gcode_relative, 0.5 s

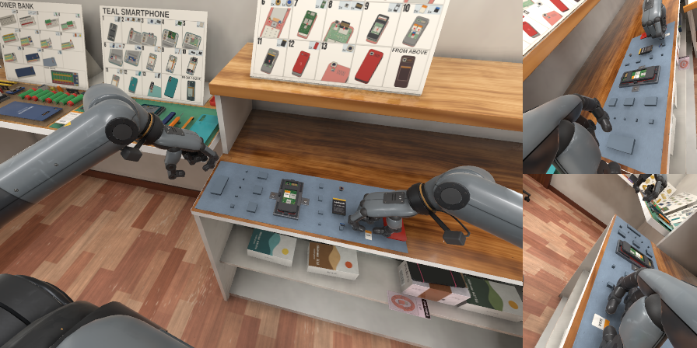R 505 -93 5, 0 0 -100, 4 100 0, 6, tips 17 30 108, 25 62 109, 6 44 75, -13 40 67. L 431 340 108, 0 0 -100, -81 59 1, 25, tips 17 -18 108, 27 -75 109, 6 -44 75, -13 -40 67. Base. Camera 125 32 506, 65 27 -71, 39 -92 0

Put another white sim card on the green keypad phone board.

T1 G91 G1 X-0.1 Y-0.3 Z-5.7 A0.0 B0.0 C0.0 S2.6
T1 M100 (thumb) 0.3 3.5 -1.0
T1 M100 (index) 0.2 -1.7 -1.3
T1 M100 (middle) 0.0 0.0 -2.1
T1 M100 (ring) 0.0 0.0 -2.1
